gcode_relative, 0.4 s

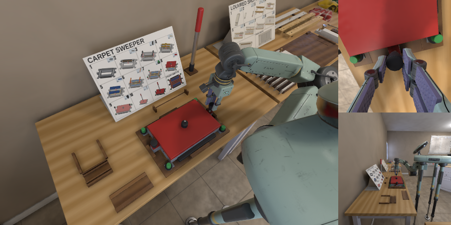R 500 44 103, 1 1 -100, 100 9 1, 26. Base. Camera 108 360 694, 55 -17 -82, -26 -96 2

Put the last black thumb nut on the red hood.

G91 G1 X-0.2 Y-0.1 Z-7.8 A0.0 B0.0 C0.0 S20.4
